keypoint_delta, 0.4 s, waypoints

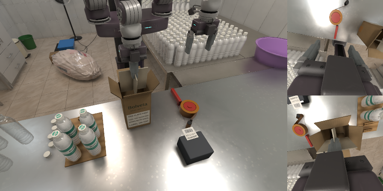R -41 346 468, 2 100 -8, -96 -1 -28, 2. L 245 299 596, 0 100 0, -96 0 -28, 94. Base. Camera 690, -1 71 71, 100 1 0

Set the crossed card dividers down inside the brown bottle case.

R496491510504497474512497476 L500500500 B500500500
